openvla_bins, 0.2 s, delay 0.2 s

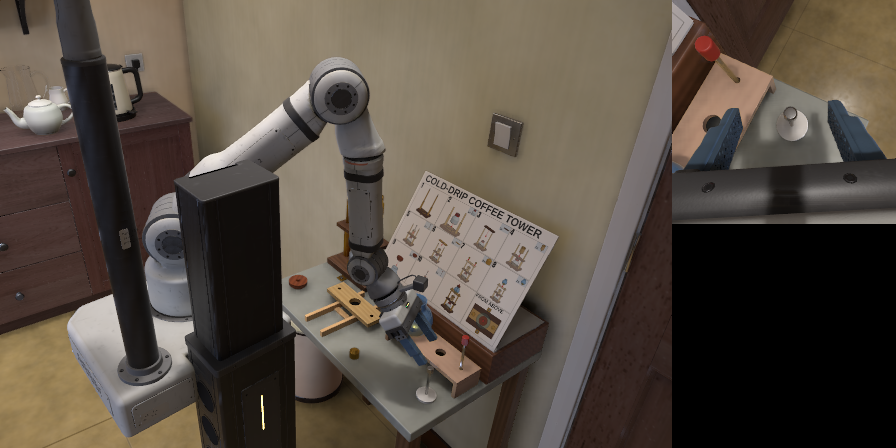R 193 265 1151, 57 81 16, -41 45 -80, 71. Base. Camera 929, 3 -87 -49

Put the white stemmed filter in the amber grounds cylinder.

128 129 129 128 128 128 165 128 128 128
